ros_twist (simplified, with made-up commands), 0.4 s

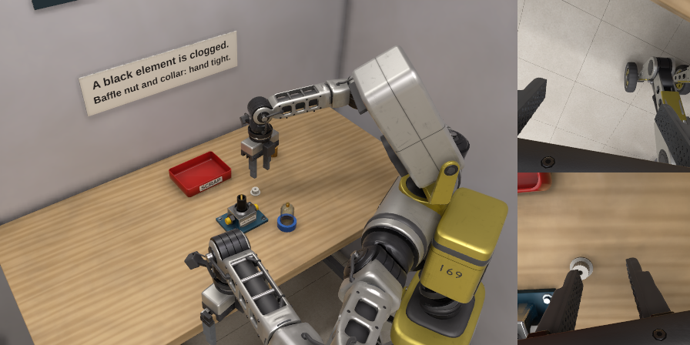R 531 -143 64, 0 0 -100, -21 -98 0, 45. L 269 378 158, 0 0 -100, -18 -98 0, 109. Base. Camera -87 854 1047, 40 -65 -65, -85 -53 1

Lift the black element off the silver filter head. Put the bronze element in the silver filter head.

right_twist: {linear: {x: 0.024, y: -0.150, z: 0.016}, angular: {x: 0.01, y: 0.00, z: -0.43}}
right_gripper: {position: 0.045}
left_twist: {linear: {x: 0.029, y: -0.097, z: -0.038}, angular: {x: 0.01, y: 0.01, z: -0.21}}
left_gripper: {position: 0.079}
cmd_vel: {linear: {x: 0.000, y: 0.000}, angular: {z: 0.000}}
